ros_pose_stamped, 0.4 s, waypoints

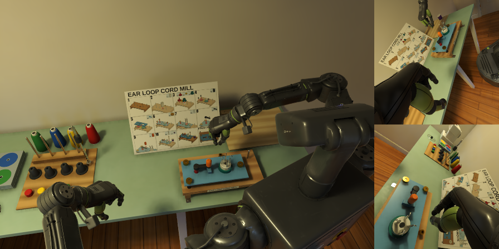R 434 -24 944, 1 2 -100, 55 83 3, 0, tips 15 37 124, 17 52 126, 6 44 67, -10 41 59, -22 41 53. L 331 432 997, -1 -1 -100, -40 92 0, 25, tips 15 -19 125, 15 -74 125, 7 -44 74, -10 -40 66, -21 -39 60. Base. Camera -144 405 1770, 63 -32 -71, -48 -88 -3
right_pose: {position: {x: 0.4338, y: -0.0237, z: 0.9436}, orientation: {x: 0.290, y: 0.957, z: 0.013, w: 0.003}}
right_gripper: {position: 0.0000}
right_thumb: {thumb_x: 0.0146, thumb_y: 0.0368, thumb_z: 0.1239}
right_index: {index_x: 0.0170, index_y: 0.0522, index_z: 0.1259}
right_middle: {middle_x: 0.0061, middle_y: 0.0436, middle_z: 0.0674}
right_ring: {ring_x: -0.0096, ring_y: 0.0410, ring_z: 0.0594}
right_little: {little_x: -0.0217, little_y: 0.0409, little_z: 0.0535}
left_pose: {position: {x: 0.3313, y: 0.4318, z: 0.9967}, orientation: {x: 0.205, y: -0.979, z: 0.003, w: 0.005}}
left_gripper: {position: 0.0252}
left_thumb: {thumb_x: 0.0151, thumb_y: -0.0189, thumb_z: 0.1245}
left_index: {index_x: 0.0152, index_y: -0.0741, index_z: 0.1252}
left_middle: {middle_x: 0.0066, middle_y: -0.0440, middle_z: 0.0742}
left_ring: {ring_x: -0.0100, ring_y: -0.0405, ring_z: 0.0659}
left_little: {little_x: -0.0211, little_y: -0.0392, little_z: 0.0598}
base: {forward: 0.0000, left: 0.0000, turn_left: 0.000}

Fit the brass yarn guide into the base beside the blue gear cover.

right_pose: {position: {x: 0.5053, y: -0.1542, z: 0.9318}, orientation: {x: 0.502, y: 0.864, z: 0.036, w: 0.011}}
right_gripper: {position: 0.0118}
right_thumb: {thumb_x: 0.0144, thumb_y: 0.0285, thumb_z: 0.1242}
right_index: {index_x: 0.0154, index_y: 0.0655, index_z: 0.1260}
right_middle: {middle_x: 0.0062, middle_y: 0.0434, middle_z: 0.0744}
right_ring: {ring_x: -0.0096, ring_y: 0.0399, ring_z: 0.0662}
right_little: {little_x: -0.0210, little_y: 0.0395, little_z: 0.0588}
left_pose: {position: {x: 0.3316, y: 0.4320, z: 0.9959}, orientation: {x: 0.206, y: -0.979, z: 0.002, w: 0.005}}
left_gripper: {position: 0.0247}
left_thumb: {thumb_x: 0.0154, thumb_y: -0.0193, thumb_z: 0.1242}
left_middle: {middle_x: 0.0066, middle_y: -0.0440, middle_z: 0.0743}
left_ring: {ring_x: -0.0101, ring_y: -0.0404, ring_z: 0.0651}
left_little: {little_x: -0.0216, little_y: -0.0391, little_z: 0.0594}
base: {forward: 0.0001, left: 0.0000, turn_left: 0.000}
